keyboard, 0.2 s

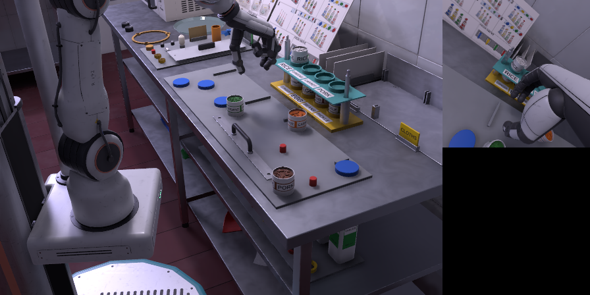R 66 581 1404, 1 100 1, 92 -1 40, 58, tips 21 27 176, 34 106 178, 9 106 178, -14 57 94, -31 56 84. Camera 722, -3 53 85, 100 5 0

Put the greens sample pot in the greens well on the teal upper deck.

> a29 f16 s26
